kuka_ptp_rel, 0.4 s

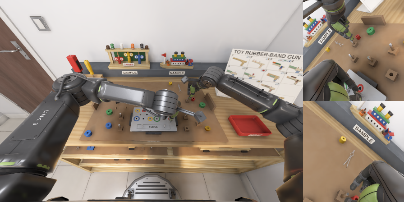R joints 74 50 -70 102 52 -76 51, 559 -233 69, 0 -1 -100, 100 -1 0, 7, tips 15 31 124, 15 63 125, 6 44 74, -10 40 67, -21 39 60. L joints 90 9 -90 115 -126 84 -99, 385 -99 84, -1 0 -100, -90 44 1, 0, tips 15 -37 125, 16 -56 126, 6 -44 65, -10 -42 58, -22 -41 53. Torso joints 361. Base. Head 0 46. Camera 104 -2 491, 69 0 -72, 0 -100 0

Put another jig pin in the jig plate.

R: PTP_REL {A1 -0.05, A2 0.11, A3 0.02, A4 -0.01, A5 0.06, A6 0.12, A7 -0.07}
L: PTP_REL {A1 -0.36, A2 14.06, A3 0.01, A4 6.54, A5 0.42, A6 -1.70, A7 -2.52}
L: GRIP(0.1)
